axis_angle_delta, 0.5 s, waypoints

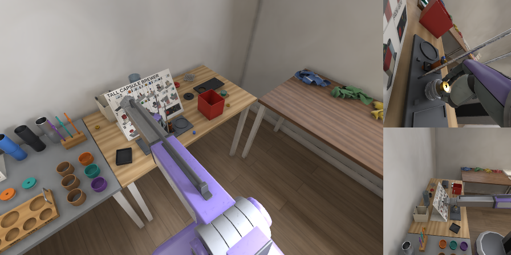R 717 -99 75, -30 -1 -95, -46 -87 15, 20, tips 13 30 122, 23 66 123, 6 65 123, -8 28 65, -17 31 57. Base. Camera 22 129 894, 55 -36 -75, -55 -84 0

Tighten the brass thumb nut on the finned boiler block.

position: 0.0 -0.1 -0.1; rotation: 0.00 0.01 1.00 30.7; gripper: 2.5; thumb: -0.1 -0.2 0.0; index: 0.0 0.2 0.0; middle: 0.0 0.2 0.0; ring: 0.0 0.0 0.0; little: 0.1 0.0 0.1
base: 0.0 0.0 0.0
